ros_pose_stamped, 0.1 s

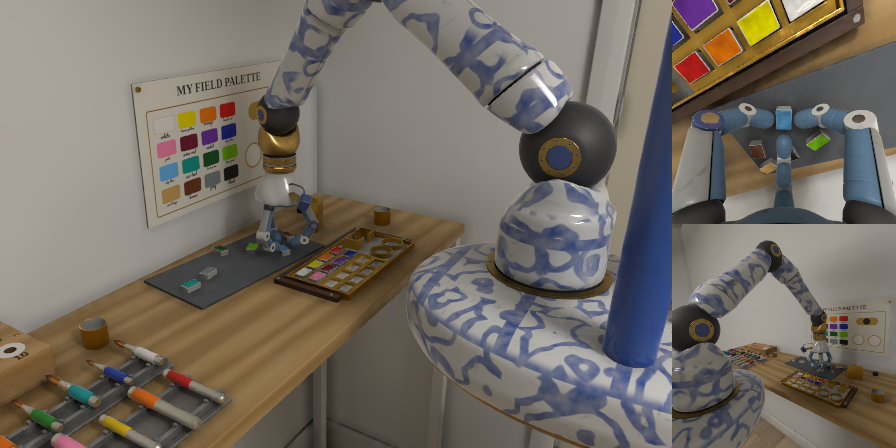R 546 -53 20, 0 0 -100, 83 56 0, 27, tips 0 -21 133, 18 11 133, -19 11 133. Base. Camera -77 761 474, 49 -79 -37, -85 -53 1
pose: {position: {x: 0.5458, y: -0.0534, z: 0.0198}, orientation: {x: 0.469, y: 0.883, z: -0.002, w: 0.000}}
gripper: {position: 0.0265}
thumb: {thumb_x: 0.0000, thumb_y: -0.0210, thumb_z: 0.1330}
index: {index_x: 0.0182, index_y: 0.0107, index_z: 0.1329}
middle: {middle_x: -0.0188, middle_y: 0.0109, middle_z: 0.1333}
base: {forward: 0.0000, left: 0.0000, turn_left: 0.000}

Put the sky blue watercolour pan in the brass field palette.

pose: {position: {x: 0.5461, y: -0.0536, z: 0.0136}, orientation: {x: 0.469, y: 0.883, z: -0.002, w: 0.001}}
gripper: {position: 0.0264}
thumb: {thumb_x: 0.0000, thumb_y: -0.0207, thumb_z: 0.1330}
index: {index_x: 0.0176, index_y: 0.0105, index_z: 0.1328}
middle: {middle_x: -0.0193, middle_y: 0.0110, middle_z: 0.1333}
base: {forward: 0.0001, left: 0.0000, turn_left: 0.000}
